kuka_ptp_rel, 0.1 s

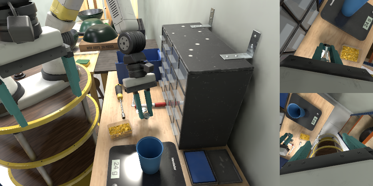R joints -13 17 -1 92 -9 73 15, 564 -93 1134, 0 0 -100, 0 -100 0, 110. L joints 29 25 21 126 -10 9 -31, 576 191 907, 37 -20 -91, -47 -88 0, 25. Camera 906 -183 1367, -56 59 -59, 75 66 -5

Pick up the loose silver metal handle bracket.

L: PTP_REL {A1 4.22, A2 0.08, A3 3.94, A4 2.64, A5 0.65, A6 -5.22, A7 -0.53}
L: GRIP(0.3)
